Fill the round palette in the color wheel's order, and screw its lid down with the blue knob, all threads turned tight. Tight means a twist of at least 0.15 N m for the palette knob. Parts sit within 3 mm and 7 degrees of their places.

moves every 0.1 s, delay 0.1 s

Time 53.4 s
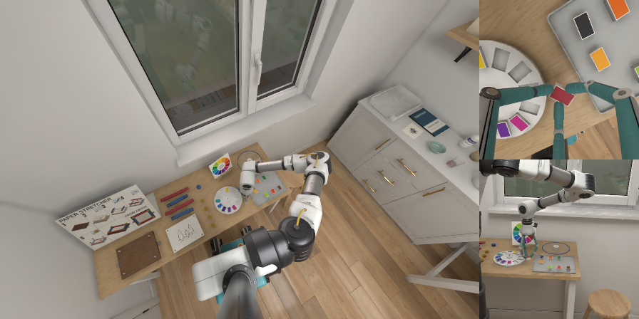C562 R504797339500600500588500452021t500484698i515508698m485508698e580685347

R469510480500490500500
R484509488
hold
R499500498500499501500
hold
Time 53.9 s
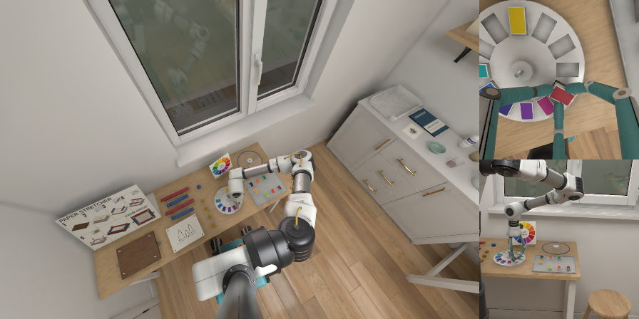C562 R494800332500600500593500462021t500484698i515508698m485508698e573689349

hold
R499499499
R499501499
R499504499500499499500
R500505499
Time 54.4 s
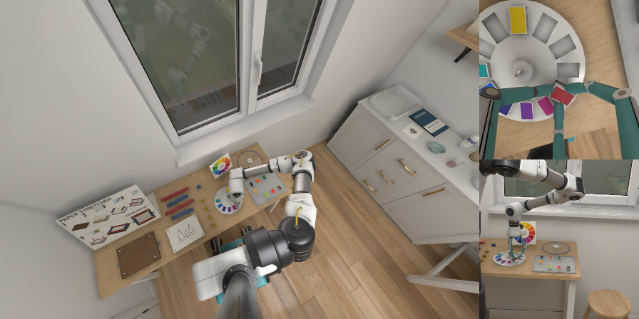C562 R494801333500600500593500463021t500484698i515508698m485508698e573689349

R500506499
R500506499
R499506499
hold
Ri485494495m517493494
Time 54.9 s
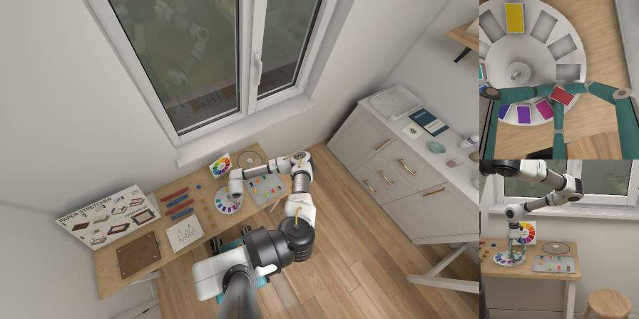C562 R494803333500600500593500463021t500484698i515508698m485508698e572691349

hold
hold
Rt500504499i492497498m508496498
Rt500499500i500499500m500499500
Ri501500500m499500500
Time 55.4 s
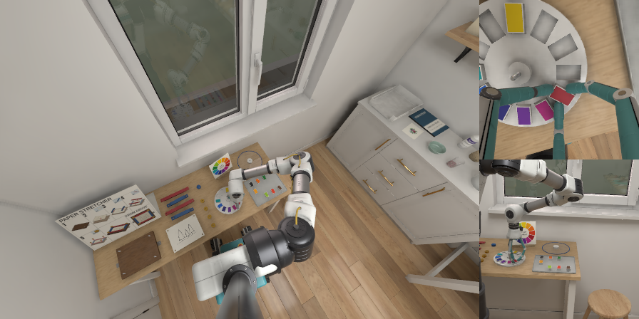C562 R494804333500600500593500463022t500484698i515509699m484508699e572691348

Rt500498500i501501500m499501500
Rt500498500i501501500m499501500
Rm499501500
hold
Rt500499500i501501500m499501500
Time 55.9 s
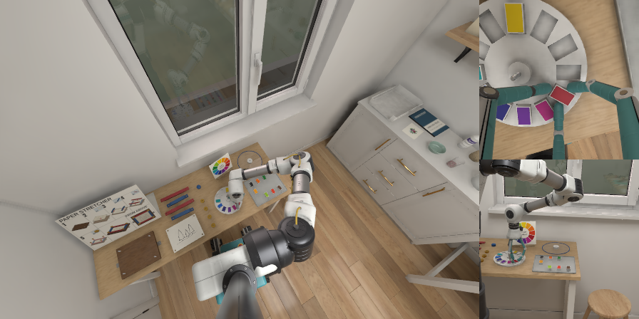C562 R494804333500600500593500463027t500481698i517510699m482510699e572691348

R502494499500501500500t500497501i502501500m498502500
R505484501500502500500t500497501i503502500
R515478504500506500500t500497501
R528480509500510500500
R539487512500513500500m499500500e542481488
R545493515500515500500e545482484
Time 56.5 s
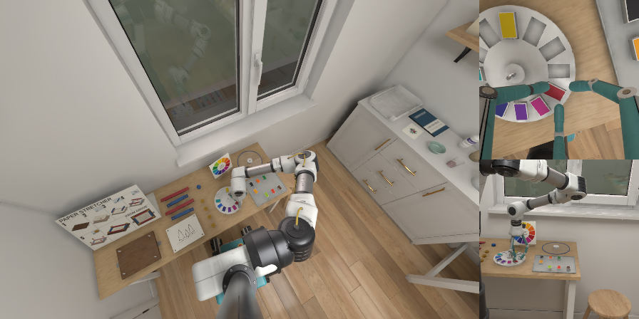C562 R501797335500600500590500456034t500477699i520512699m480511699e582685346

R546497515500515500500e544484481
R547499515500516500500e543484479
R546499515500516500500
R547499515500516500500
R546499515500515499500
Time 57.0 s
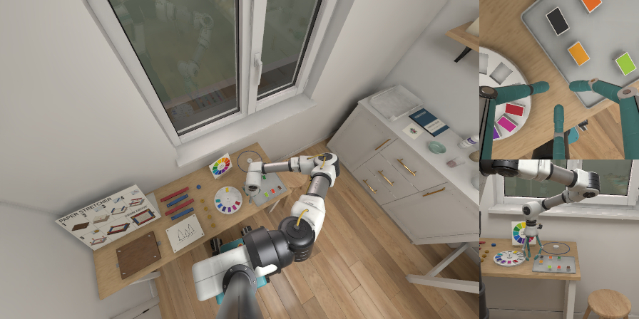C562 R521796342499600500577500436034t500477699i520512699m479511699e599678338

R546499515501515499500
R546499515501515500500
R546499515500515500500
R547500516500515500500
R546501516500516500500
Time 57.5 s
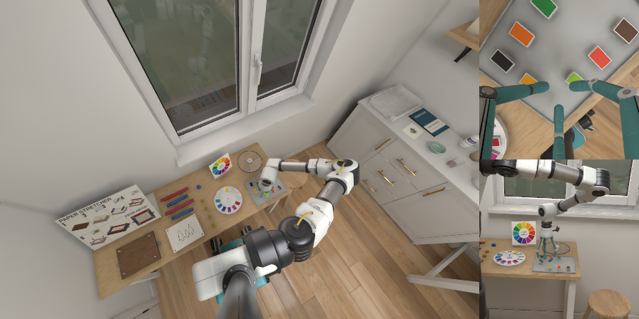C562 R541796349500600500560500420034t500477699i520512699m479511699e612673327

R541505513500514500500
R531509510500511500500
R519510506500508499500
R509506502
hold
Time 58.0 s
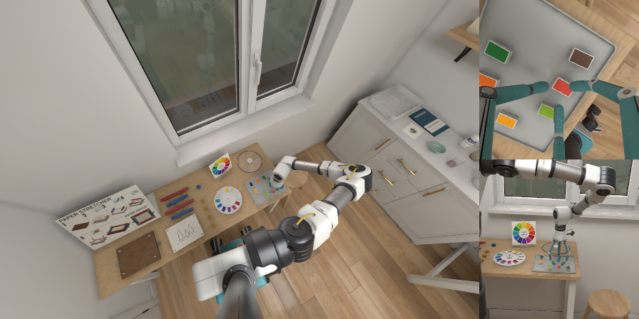C562 R556800355500600499545500411034t500477699i520512699m479511699e616671322

R500499499501500500500
hold
hold
hold
hold
R498503498
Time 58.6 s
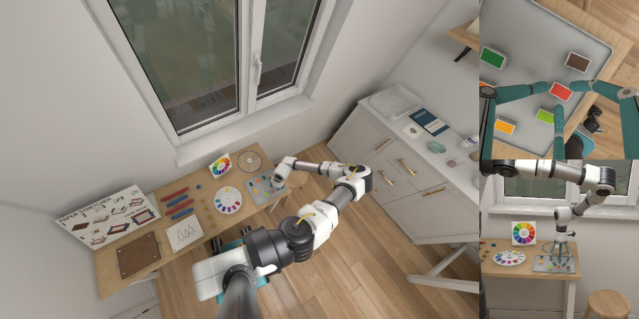C562 R556800355500600500544500410034t500477699i520512699m479511699e617671322

R497507498
R497510498
R499511499e495504505
R500508498e497500504
Re498501502
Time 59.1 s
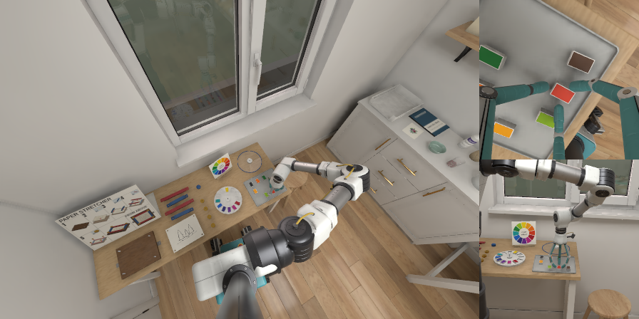C562 R556804354500600500544500410034t500477699i520512699m479511699e615672324

hold
hold
hold
Rt500502500i499499500m502499500
Rt500504500i497498500m504498500
Rt500504500
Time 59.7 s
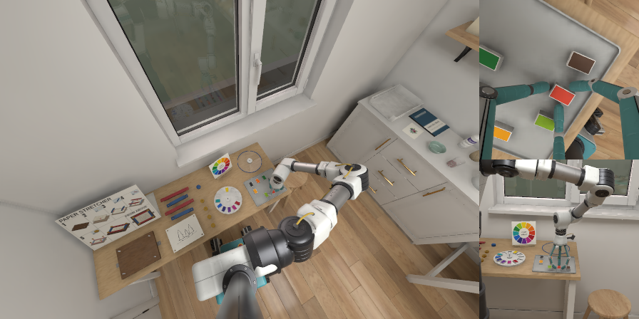C562 R556805354500600500544500410031t500479699i519511699m481510699e615673324

Rt500504500i497498500m504498500
Rt500503500i497498500
Rm502499500
Rt500504499i495498499m505497499
Rt500509497i489494496m512494496
R499497499500499500500t500513495i484491493m517491493
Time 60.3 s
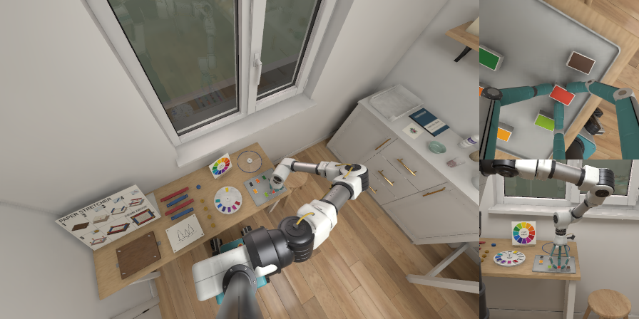C562 R556805354500600500544500410022t500484699i516509699m485508699e615672324

R496487498500496500500i484491494
R489477497500492500500m516491494
R472475493500483500500t500506498i483494494m517493494
R455480489500473500500t500504499
R441488486500466500500i482496494m518495494
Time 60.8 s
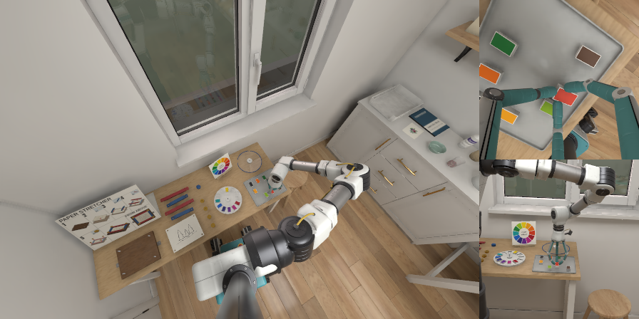C561 R548798353500600500560500420015t500490696i515506698m486506698e613671326

R435494485500464500500e465512533
R434497484500464500500t500504499i482497494m518496494
R434498485500464500500
R435499484500463500500t500503499i481497494m519497494
R435499484500463500500
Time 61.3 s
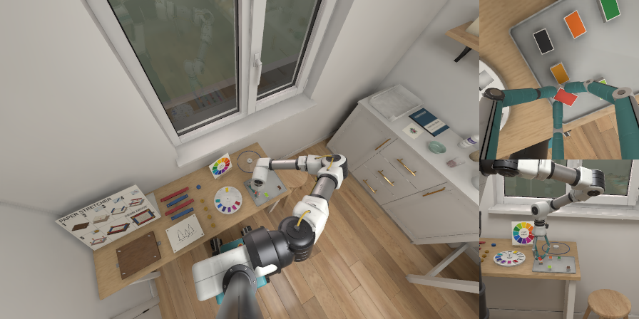C562 R520797346500600500593500463016t500490697i515507698m486506698e596678340

R436500484500464500500e446513528
R439502485500466500500i482498494m518497494e446511525
R452507488500472500500t500502500
R467510491500480500500m519498494
R483508495501489501500t500501500i481497494
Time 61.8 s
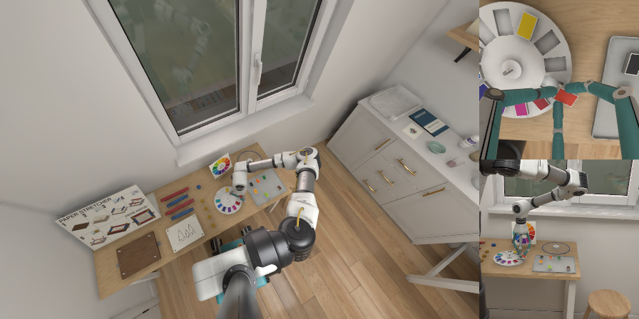C562 R497799341500600500600500510016t500490697i515507698m486507698e574684350

R493504497i482498495
Rt500499500i483499495m518499494
R500499499500500500500m517499495
Rt500499501
Rt500505498i486493495m514493495
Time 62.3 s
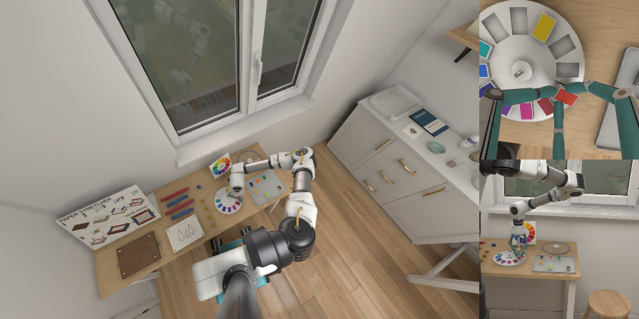C562 R495800341500600500599500514017t500489697i515508698m486507698e573684351

R499499499500500499500t500506498
R497499498501500495500t500505498
R495499497501500491500t500503499i486495496m514495496
R494499497501499489500i486496496m513496496
R494499497501499489500i487496496
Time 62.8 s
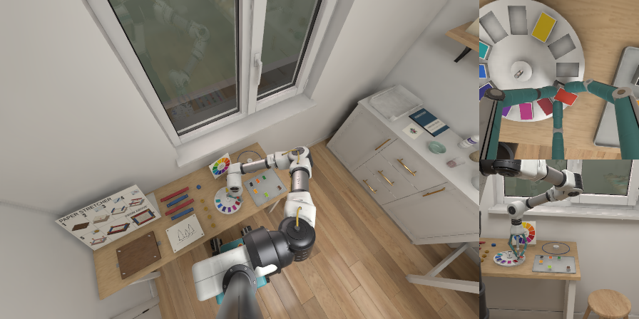C562 R495800340508600501599492514016t500490697i516506698m486506698e566685352

Rt500503499i487497496
R498499498t500502499i488497496m512497496
hold
Ri488498496
Rt500504499i486497496m514496495
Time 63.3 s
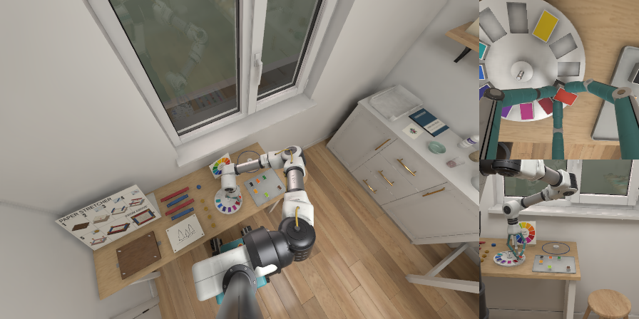C562 R495800340514599502598486515016t500489697i516507698m486506698e561686353

Rt500505499i484496495m516495495
R498501498t500505498m516495494
R498504498t500504499m515496495
R498505499t500503499i486497495m514497495
R499505499
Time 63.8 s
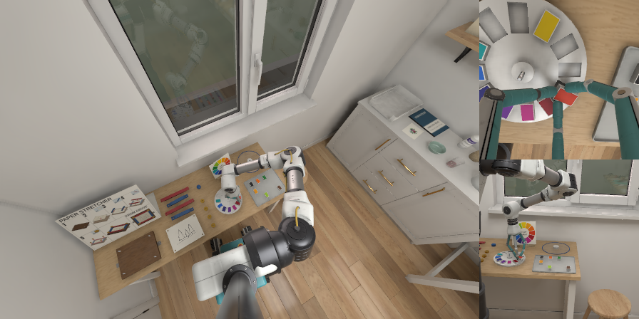C562 R494801340514599501598486515016t500490697i515507698m486506698e561687353

R499504499t500502499i486497496
R499503499
R499502499t500503499i485496495m515497495
R500501499500501500500t500505499i484496495m516496495
Ri483496495
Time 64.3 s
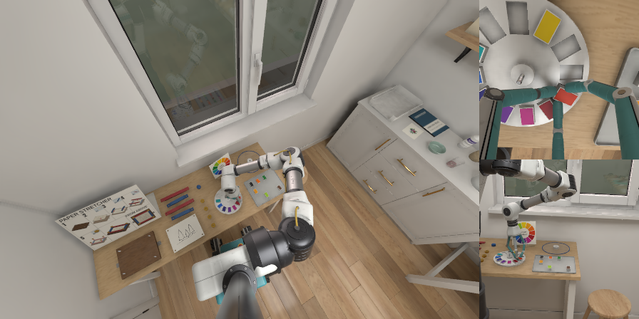C562 R494803340514599501598486515016t500490697i516507698m486506698e560688353

R500499499
Rt500503499i484496495m515497495
Rt500502499i487497496m513497496
Rt500501500i495499499m505499499
Rt500499500i501500500m499500500
Ri501501500
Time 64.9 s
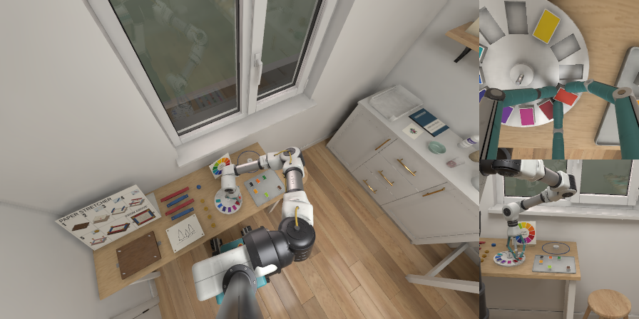C562 R494803340514599501598486514017t500489697i517507699m485507699e561688353

Rt500498500i501501500m499501500
Rt500498500i501501500m499501500
Rt500495500i503503500m496503500
Rt500492501i504504500m496503500
Rt500492502i502503501m497503501
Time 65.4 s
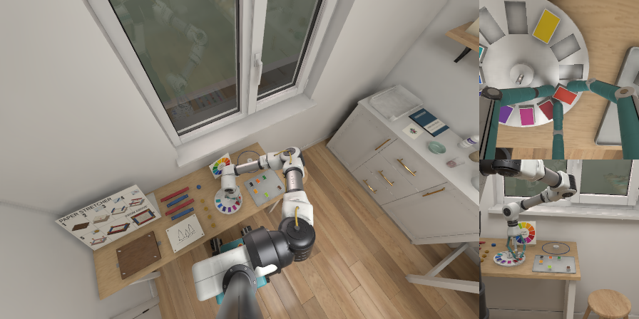C562 R494803340514599501598486514028t500483697i520510699m481509699e561688353

Rt500494502
R500498499t500496501
R502491501501503500500t500496501m500501500
R506482505501506500500t500496501
R516479514502515502500
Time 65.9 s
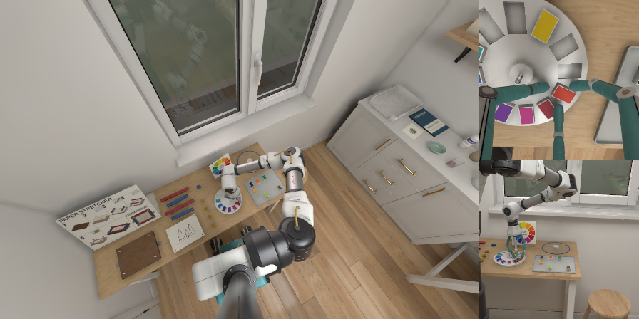C562 R495801341514599502598486511035t500476700i521512700m480512700e562686353

R527483523503523503500t500500501
R535491529503530504500t500501500
R538496532503532504500e546489487
R538498532502533504500
R538498533502533504500
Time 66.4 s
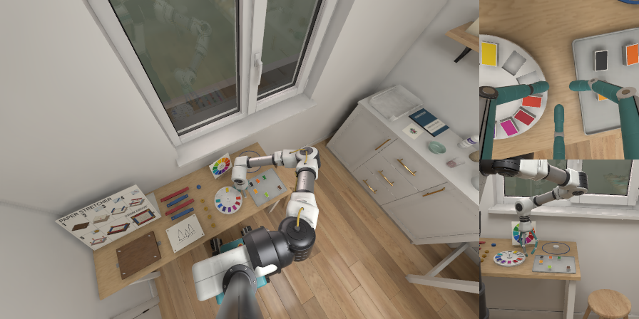C562 R509796353509600501595492470034t500477700i521512700m480512700e580681349

R538498533502533504500
R539499532502533504500
R538500532502533504500
R537502532501532504500
R531506527501528503500
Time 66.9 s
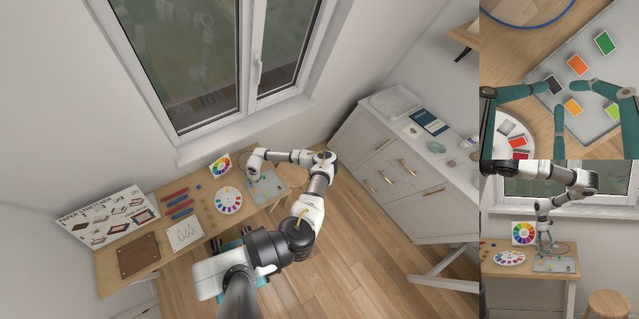C562 R525797368502600500569498427034t500477700i521512700m480512700e595679341

R523510520501522503500
R513509511501514502500
hold
hold
R499499499
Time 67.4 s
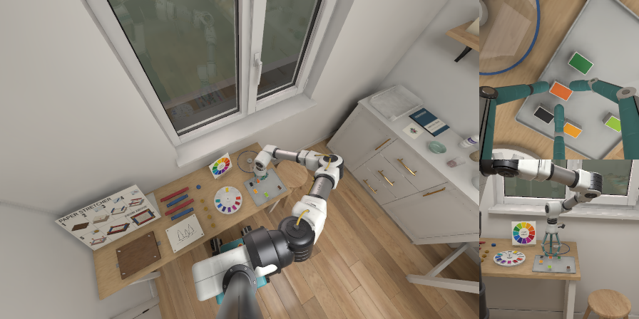C562 R531800373500600500552500415034t500477700i521512700m480512700e598679338

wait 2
R499502498
R498506498
R498510498
R499512498
R499509499
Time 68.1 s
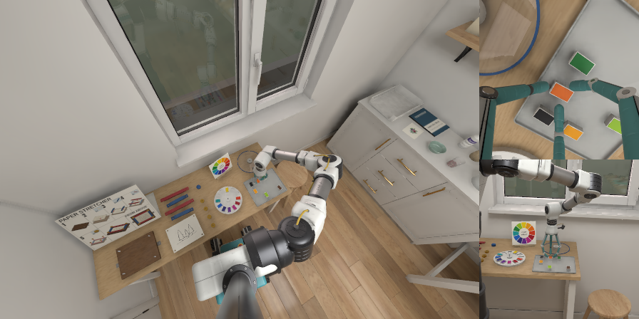C562 R530803373500600500552500415034t500477700i521512700m480512700e596681339

hold
hold
R500499499
Re499498501
hold
hold
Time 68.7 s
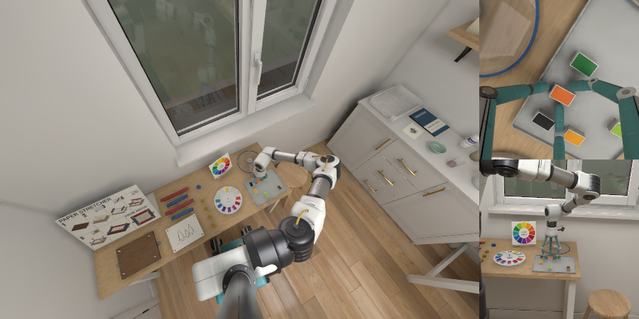C562 R530805373500600500552500415034t500477700i521512700m480512700e596681339

hold
Rt500502500i498499500m502499500
Rt500506500i495498500m504497500
Ri495498500m504497500
Rt500504500i495497500m504498500
Rt500504498i494497498m506497498
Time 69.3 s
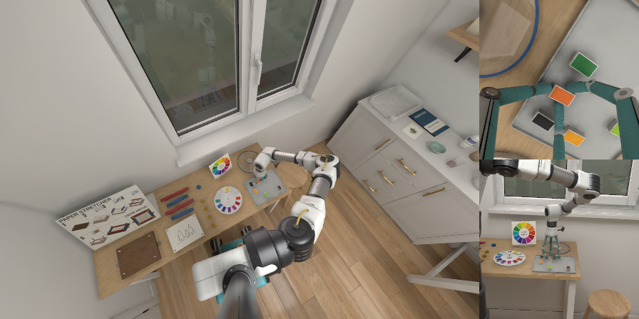C562 R530805373500600500552500415025t500482700i517510700m483509700e596681339

Rt500509497i489493496m512494496
R499498498t500512496i484491494m516491494
R497490497500496500500t500512496i484491493m517491493
R494479495500490500500i483491493
R484475489500477500500i484491494m516491494
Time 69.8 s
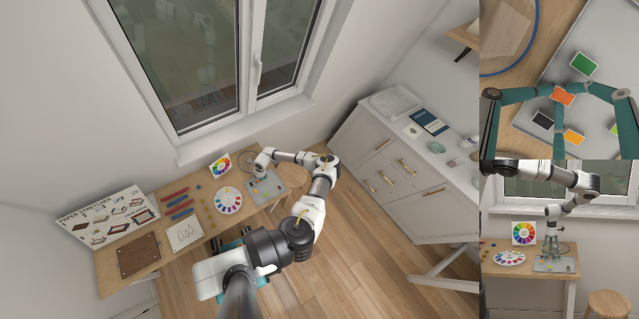C562 R530803373500600500554500416020t500485698i515508699m485508699e596680339

R473478481500465499500
R464486476500456499500i483491494m517491494
R460492474500453499500
R459497473499452500500e476502515
R459499472499452500500e473502516
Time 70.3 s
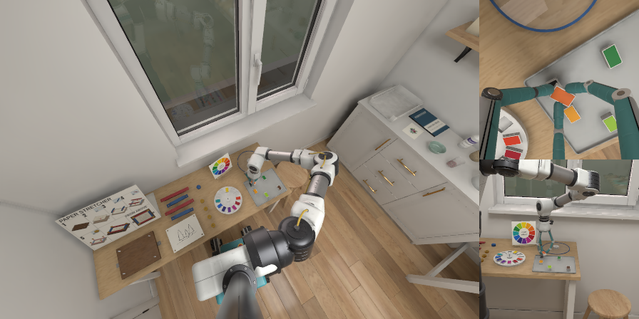C562 R517797365500600500591500458020t500485698i515508699m485508699e590679344

R459499472500452500500e471501516
R458498472500452500500
R459500472500452500500
R461502474500453500500
R468506478500460500500
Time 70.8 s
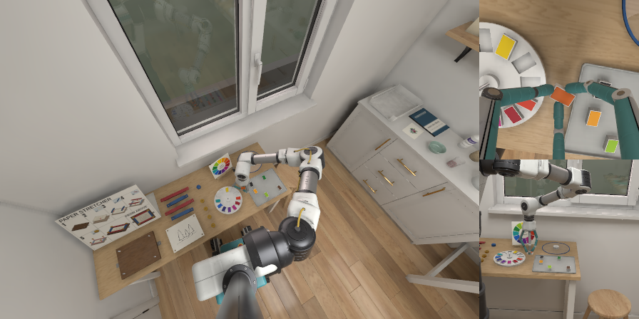C562 R500797353500600500596500530020t500485698i515508699m485508699e575681351

R476509483500469500500i483492494m517492494
R487509490500482500500
R495505495500491501500
hold
R500499499
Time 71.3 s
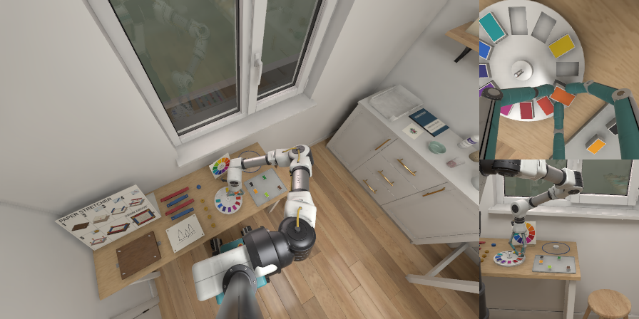C562 R492800348500600500579500562020t500485698i515508699m485508699e569683352

hold
hold
R498501499
R498503499t500510497i482492493m518492493
R498505499
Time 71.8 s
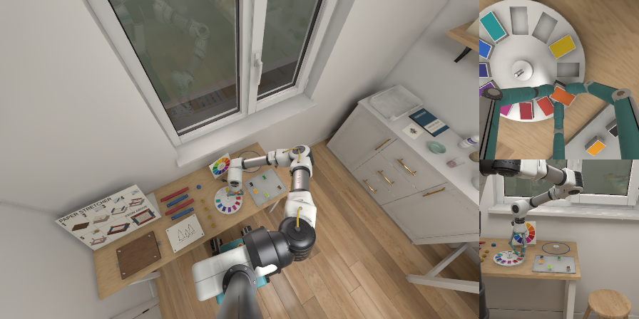C562 R492801348499600500579501562020t500485698i515508699m485508699e569683352

R499505499
R499505498
R499505498
R499504498
hold
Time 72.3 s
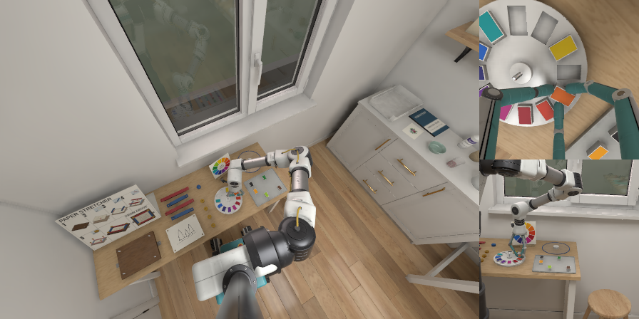C562 R492803348499600500579501562020t500485698i515509699m485508699e568685352

R500500499
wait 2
R499499499500500499500t500506498i488495496m512495496
Rt500501499i497499499m503499499
Rt500499500i501500500m499500500
Rt500499500i501501500m499501500
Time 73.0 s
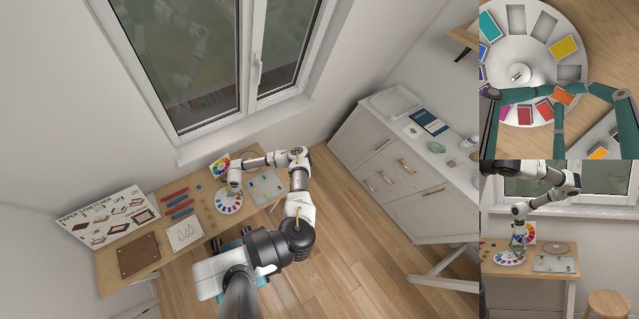C562 R492803348500600500579500562022t500484698i515509699m484509699e568685352

Rt500498500i502501500m499501500
Rt500498500i502501500m498501500
Rt500497500i503502500m497502500
Ri503502500
hold
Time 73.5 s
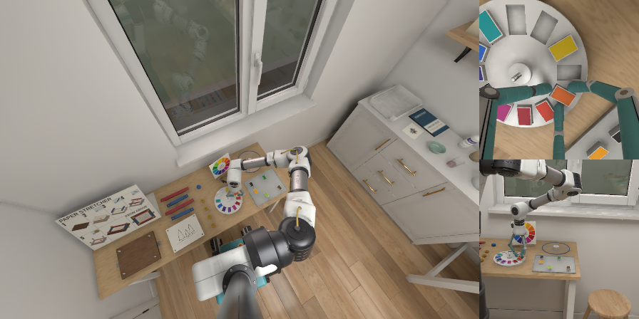C562 R492803348500600500579500562030t500481698i519511699m481511699e568685352

Ri501500500
R501496499500499500500
R505487499500493500500
R512479500500485500500t500498500
R524479502500472500500t500497501
R534485503500462500500i500501500e529475497
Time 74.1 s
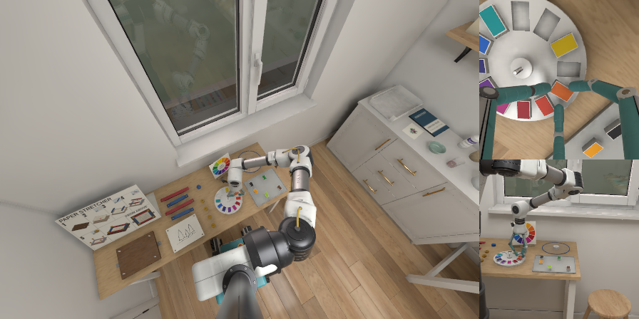C562 R495799348500600500571500570032t500479698i520511699m480511699e572680352

R541492503500455500500t500498501
R542496504500453500500
R543498504500452500500
R543499504500452500500
R543501504500452499500
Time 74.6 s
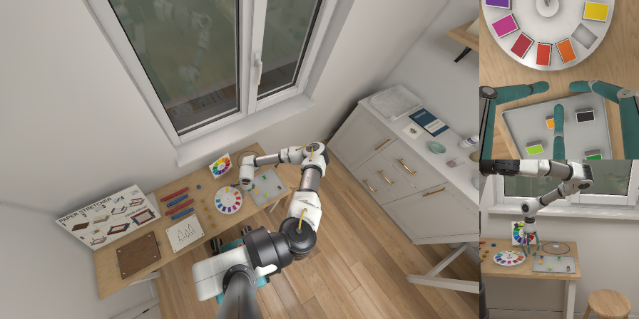C562 R512796350500600500512500599034t500477699i520512699m480511699e586671348

R540504503500454499500
R532508502500461499500
R523510501500470500500e511495494
R511507501500482500500e504497498
hold
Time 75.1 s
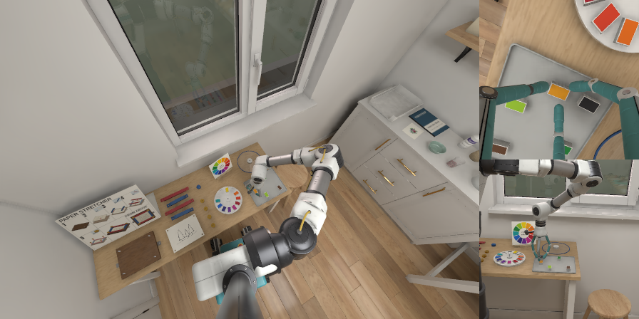C562 R526800352500600500454500589034t500477699i520512699m480511699e593668345

R500500499
hold
hold
hold
R499503498
R498507498
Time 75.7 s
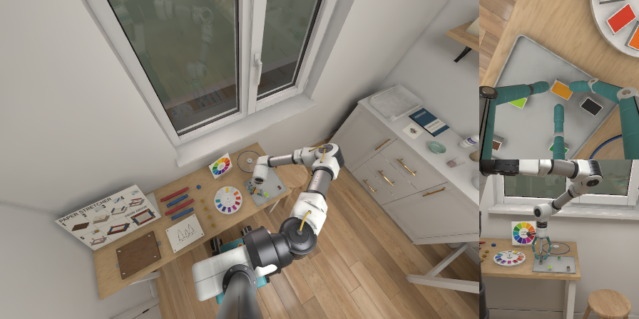C562 R527801352500600500451500587034t500477699i520512699m480511699e593668345

R498511498
R499511499
R499507499
hold
R499500499
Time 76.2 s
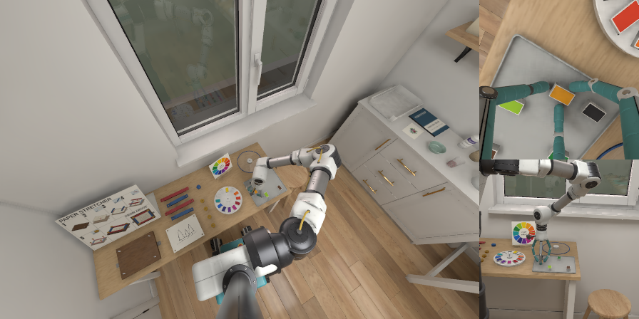C562 R527805352500600500451500587034t500477699i520512699m480511699e591671346

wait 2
Rt500505500i497498500m504498500
hold
Rt500505500
Rt500503500i497498500m503498500
Rt500503499
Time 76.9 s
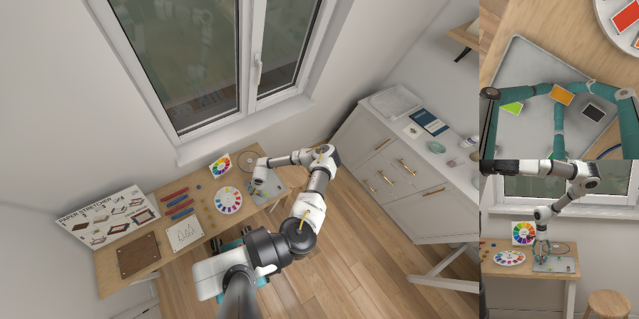C562 R527805352500600500451500587025t500482700i517510699m484509699e591671346

Rt500507497i491495497m509495497
Rt500512496i485491494m515491494
Rt500511496i484491493m517491493
R497493498500502500500i485491494
R493481499500506500500i485493495
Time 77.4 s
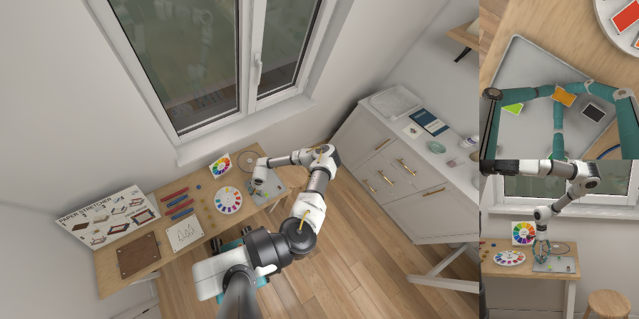C562 R527804352500600500451500587018t500487698i515508698m485507698e591671346

R480475499500515500500
R460477500500526500500t500508498i484494495m516493494
R442484500500534500500
R433492501500538499500
R431497501500540500500e448516519
